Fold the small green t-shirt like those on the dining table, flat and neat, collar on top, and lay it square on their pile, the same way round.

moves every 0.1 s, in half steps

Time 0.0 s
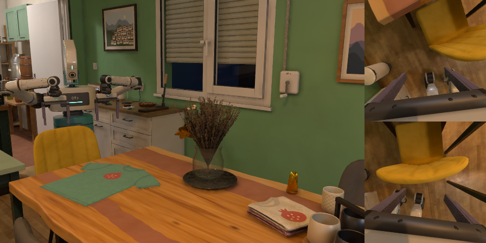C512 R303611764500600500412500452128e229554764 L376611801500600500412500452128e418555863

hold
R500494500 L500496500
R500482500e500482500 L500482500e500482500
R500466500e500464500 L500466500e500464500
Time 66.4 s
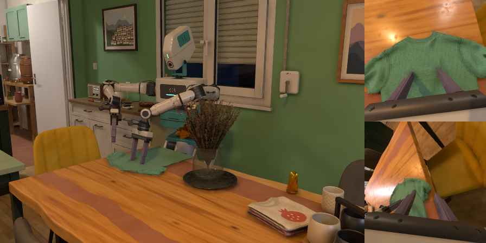C512 R398627729505577437484563576062e372560842 L438647681481597482432500573078e521555701

R494508506486510496503 L503468501500500500497
R494506506486510496500 L503456503
R494504506486508496500 L507454508501500497492e505468503
R496504506486508496500 L512456517504500494500
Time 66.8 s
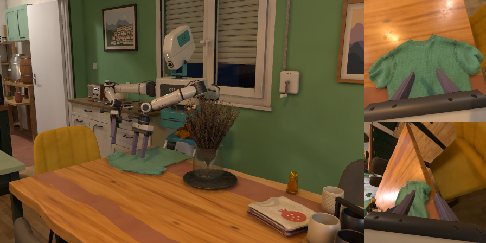C512 R397629731502569427492572569065e372563848 L440637682482597483432501573070e522550701

R496506506488508496503 L517460526504500494494
R494506506489508497500 L521462537504500494500
R495504504489506497500 L524464547504500494495
R495504504491506497500 L528472554505500496500
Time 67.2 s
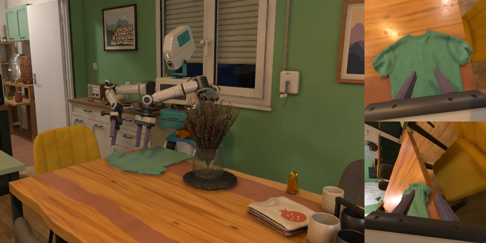C512 R396630732500562422498578562068e373567853 L444629691486598486432501573059e526543702

R495504504491506497500 L531478555505500496496
R497504505491506499500 L529486551504500494500
R497502505493504498503 L523492545504500494500
R499502503 L513496527
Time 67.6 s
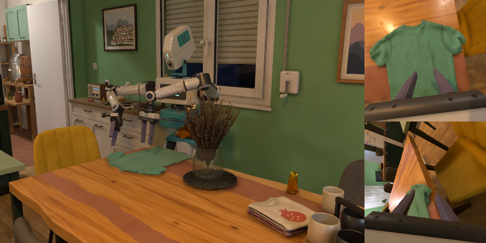C512 R395631733498558418501582558068e374569856 L450626702489599489432501573055e529539702

hold
L500500500
L500500500
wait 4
R497500499
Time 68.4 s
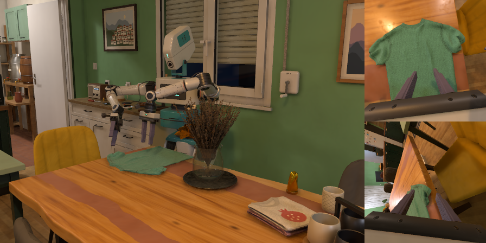C512 R395631733498558418501582558071e374569856 L450626702489599489432500573055e530539702

hold
hold
hold
R501502502498502501500 L498500501
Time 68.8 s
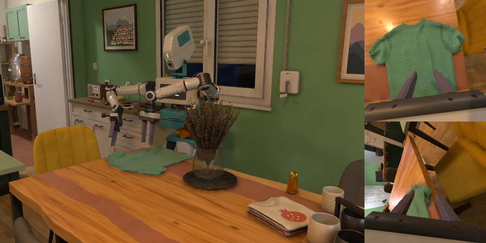C512 R395631733498558418501582558071e374569856 L450626702489599489432500573055e530539702

R499502503 L496500501 B500500502
R497500503 L495500504 B500500505
R496500506 L495500504 B501500508
R494500508500502500500 L492500502500502500500e493494504 B501500510
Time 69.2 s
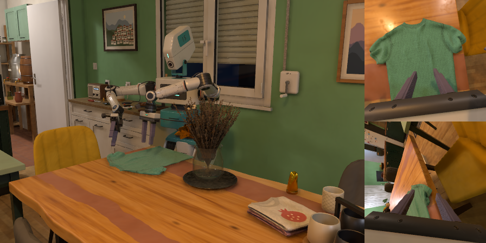C512 R395631731498557418501582557071e373570855 L451626702489599489431500572055e530539702

R491500511500504500500 L489500504500504500500 B500500513
R489500516500504500500 L485500507500504500500 B499500515
R487500519502504499500 L482500510500504500500 B500500516
R484500522502506499500 L478500511500506500500 B500500518
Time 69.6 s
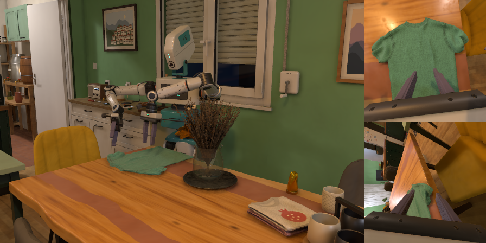C512 R397631730500558418500582558071e373569853 L453626701489599489430501571055e532538705

R482500523500506500500 L475500513500508500500 B500500520
R479500526500506500500 L473500515500506500500 B500500521
R478500530500508500500 L470500516500506500500 B500500521
R476500531500508500500 L467500515500508500500 B500500522
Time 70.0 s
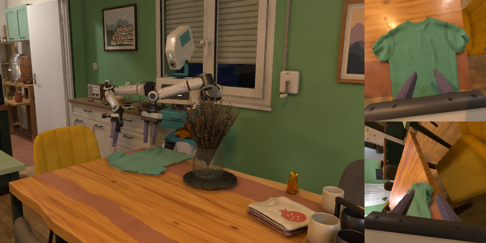C512 R398631729500558418500582558071e372568851 L454626700490599489429501570055e533540707

R475500532500508500500 L468500517501510502500 B500500523
R477500533500508500500 L468500517501510502500 B500500523
R477500533500508500500 L465500516500508500500 B500500522
R473500534500510500500 L465500516500508500500 B500500521
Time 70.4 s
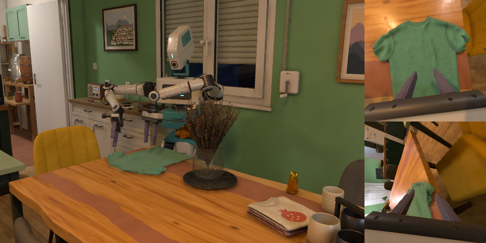C512 R398631728501558418499582558071e371566849 L454626700490599489429500570055e534541711

R473500534500510500500 L466500518498508501500 B500500521
R476500531500508500500 L466500518498508501500 B500500520
R476500531500508500500 L467500515500508500500 B500500518
R476502531500508500500 L469500514500508500500 B500500516
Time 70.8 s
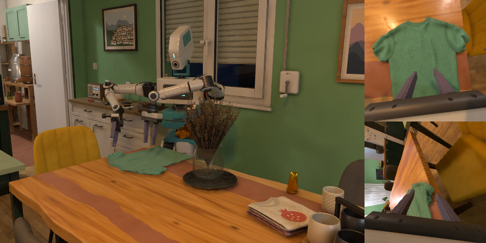C512 R397631729500557418500582557071e372564849 L454626700490599489429500570055e534543715

R480502528500506500500e511494532 L473500513500508500500 B500500515
R483500525500506500500e513502532 L475500513500506500500e478500509 B500500513
R483500520500506500500 L478500511500506500500e480496509 B500500510
R485498518500506500500 L480498509 B500500508
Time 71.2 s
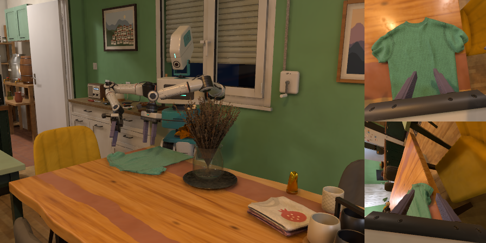C512 R397631730499557418500582557071e373563850 L453626701489599489430501571055e533543718

R489502516 L484502508500504500500 B500500505
R490500514500502500500 L487500506 B500500503
R491500511500502500500 L489500506500502500500
R494500508500502500500 L493500504500502500500
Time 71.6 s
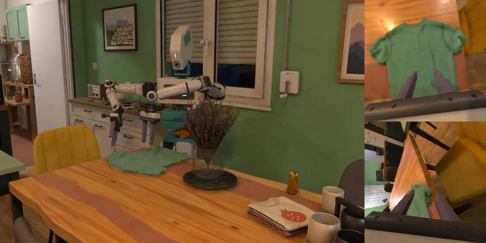C512 R395631732498557418501582557071e374563852 L451626702490599489431501572055e531544719

R496500506500502500500 L494500502
hold
hold
hold
R501500497502498499500 L506500517
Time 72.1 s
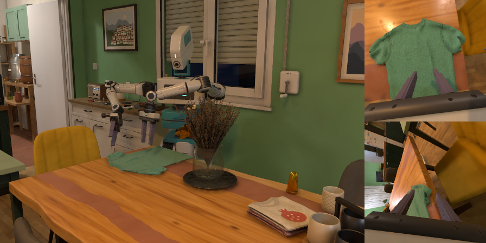C512 R395631732498557418501582557071e375562853 L450626702489599489431501572055e530544719

R503502495504496501500 L512500536501500497496
R503504491506494500500 L517500545503500497500
R503506491506494500500 L519502551503500497493
R505506490509492501500 L519504557503502497500
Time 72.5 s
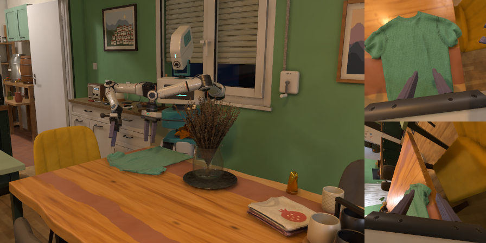C512 R395632731501561421499579561071e373562850 L453627712491599490431501572048e532541719

R506508487509492501500 L518506561505502496497
R504512486508492499500 L519508563505500496500
R506514485508490499500 L519508563505500496497
R505514484509490501500 L517508564505500496500e494488506
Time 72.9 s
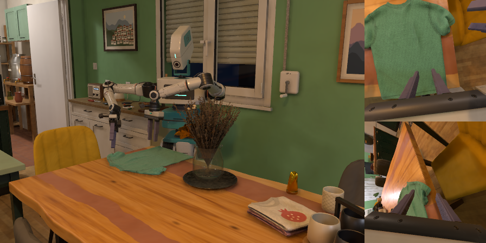C512 R397634728506566425494575566071e371562845 L457628726493600493432500573042e533539719

R505516484511492501500 L516512562505500496496e490490508
R504516486511492501500 L513514559504502494500
R504518486511492501500 L512516557504502494496
R503522484509494501500 L509524554505500496500
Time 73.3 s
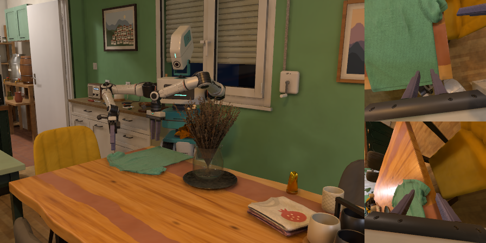C512 R398637725510571431490570571071e369564838 L460630737496600496432500574034e530538721

R503528484509496501500 L507534548503500497496
R502530487511496501500 L505540542503500497500
R500530487509496501500 L504540539503500497500
R500526487507496502500 L504536532503500497500
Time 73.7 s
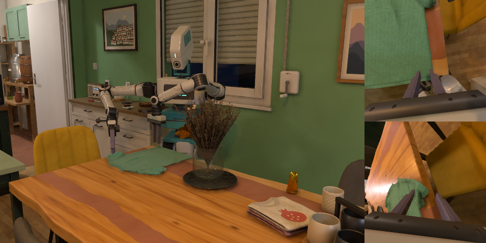C512 R398644721512577437486564575071e368567831 L462639749499600499432500573030e525542722

R501522491507498502500 L502530525
R501512496 L501518515502500499500
L501506504502500499497
hold
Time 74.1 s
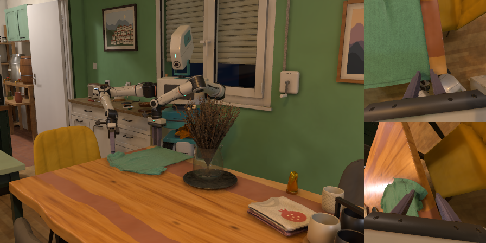C512 R398647720512579440485562577071e368568828 L462643752500600500432500573030e523544723

R500500500
hold
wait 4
L501500502
hold
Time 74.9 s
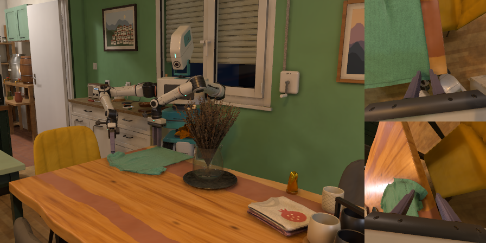C512 R398647720512579439485562577071e368568828 L462643752500600500432500573027e523544723

hold
hold
R497508499
R495514497
R495520497 L500502500
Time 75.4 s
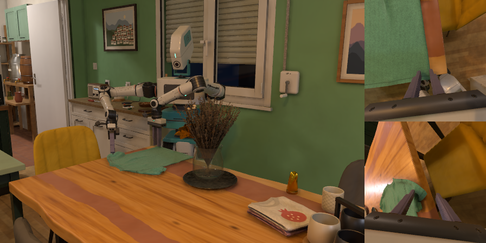C512 R398649720512579439485562577071e368569827 L462643752500600500432500573027e523544723

R495520497
R495518497 L500502500
R495516497 L500502500
R496510499498500501500 L500504500
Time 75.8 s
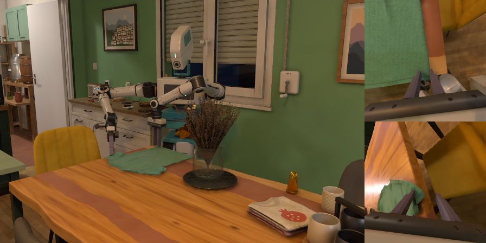C512 R397653719512579439485562577071e368570825 L462644752500600500432500573027e523545723

R494504500
R490504501496500499500 L500502500
R489504499493500498500 L500502500
R489502499493500498500 L500504500
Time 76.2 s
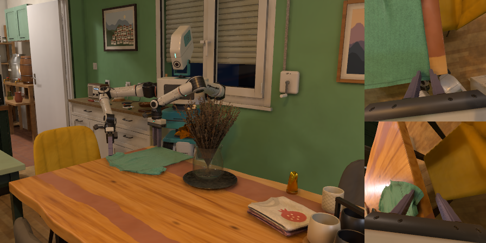C512 R395654719513576436485565575071e368570827 L462644752500600500432500573027e523545723

R489502499496500499500
R491504499496500499500 L500502500
R491504499496500499497 L500502500
R492502496491500499500 L500504500
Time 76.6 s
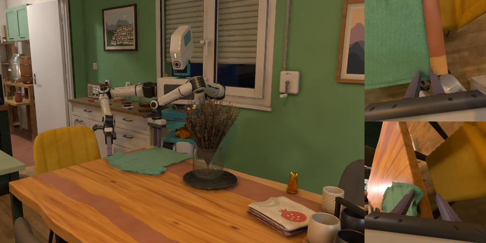C512 R393654718513573433485568572071e368570828 L462645752500600500432500573027e523545723

R496502495484502497500
R498504494480502496496 L500502500
R500502494480500496494
R504502492484498497500 L500502500
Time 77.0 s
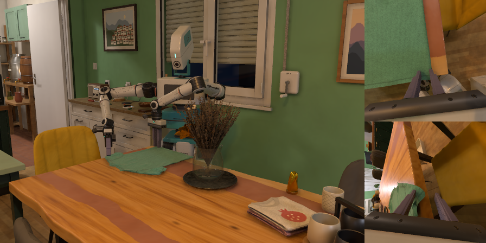C512 R393654717515564424487577562063e368571830 L462646753500600500432500573027e523545723

R504502494489498497500
R501502497491500497500
R498502501493502498500
hold
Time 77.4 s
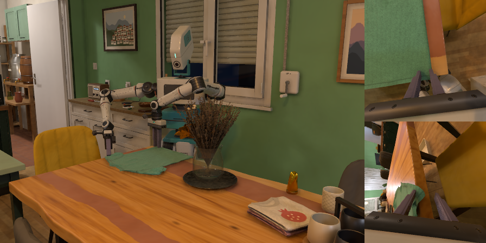C512 R393654716517556419489583555063e369575833 L462646753500600500432500573027e523546723

hold
hold
hold
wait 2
R501500502
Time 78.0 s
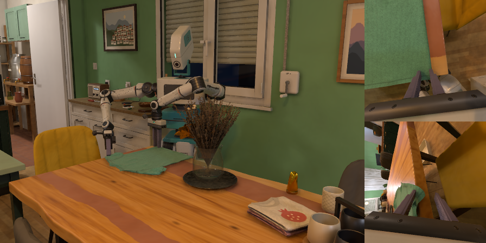C512 R393654716516556419489583555063e370576833 L462646752500600500432500573027e523546723

hold
R501502502
hold
hold
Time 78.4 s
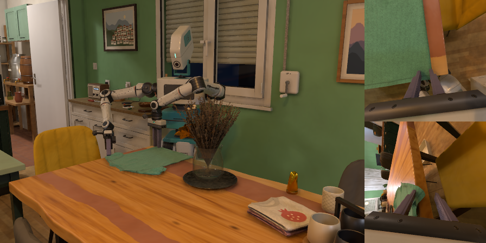C512 R393654717516556419489583555063e370576834 L462646752500600500432500573027e523546723

R500494500
R498488501
R499488498
R503492495
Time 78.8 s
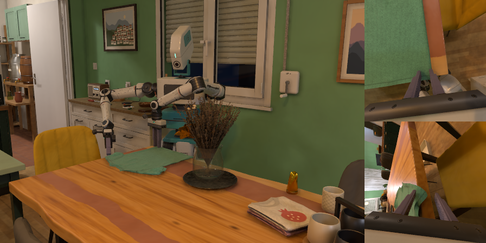C512 R393652717516556419489583555062e369574834 L462646753500600500432500573027e523546723

R503496489
R503498484
R505498482
R503498484500500500492e501512489
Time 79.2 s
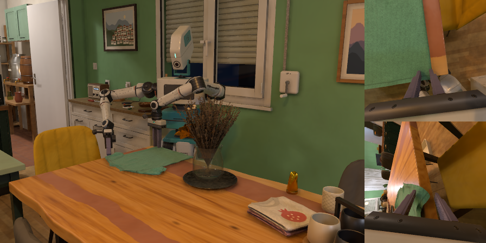C512 R394652713516556419489583555062e369575831 L462646752500600500432500573027e523546723

R501496491e501510497
R501494502500500500485 Le499494503
R499490504
R499490503500500500486
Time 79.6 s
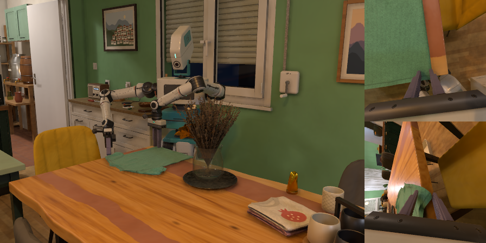C512 R394650713516556419489583555041e369575832 L462646753500600500432500573027e523545723

R499490503
R499490504500500500490
R499490504500500500492
R499490503500500500494
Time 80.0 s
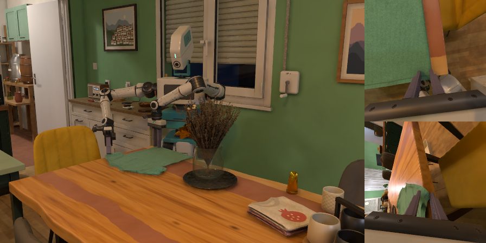C512 R394648714516556419489583555031e369573833 L462646753500600500432500573027e523545723

R499490504500500500495
R499490504500500500486
hold
R501500502500500500485
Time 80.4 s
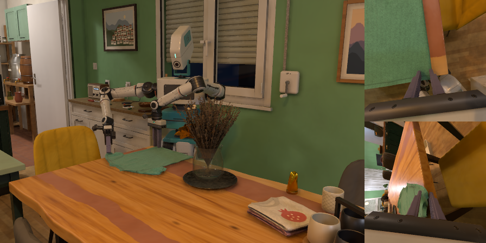C512 R393646714516556419489583555017e369572833 L462646753500600500432500573027e523545723

R501502504
R499502504500500500495
R499502503500500500495
R499502503
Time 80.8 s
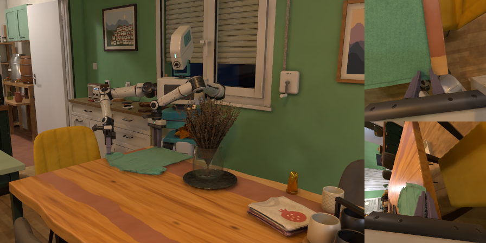C512 R393647715516556419489583555004e369572834 L462646752500600500432500573027e523545723

hold
hold
R500502500500500500490
hold
hold
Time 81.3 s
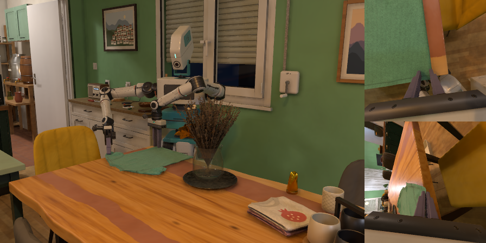C512 R393647715516556419489583555003e369572834 L462646752500600500432500573027e523545723

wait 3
L500502500
hold
L498502501
L498504501
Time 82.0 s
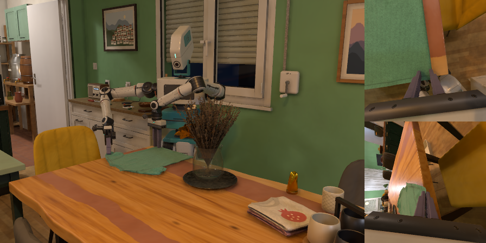C512 R393647715516556419489583555003e369572834 L462646753500600500432500573027e522545723

hold
hold
L501502497498500501495
L503504497
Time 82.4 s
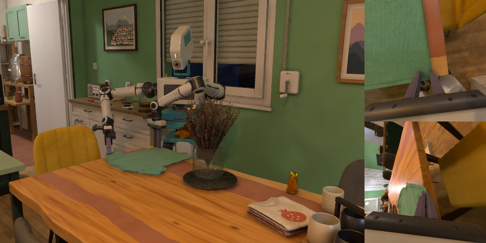C512 R393647715516556419489583555003e369572834 L462646753500600500432500573027e522545723

L503502497500500500490
L503500497
L503500497500500500487
L503502497
